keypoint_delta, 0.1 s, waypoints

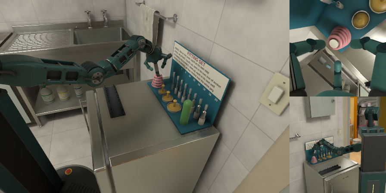R 86 460 849, 25 94 22, -81 33 -48, 58, tips 0 -37 143, 32 19 143, -32 19 143. Base. Camera 588, 1 61 79, 100 -2 0

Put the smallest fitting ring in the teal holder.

R478487459507492502514497512t500500499i501500500m500500499 B500500500
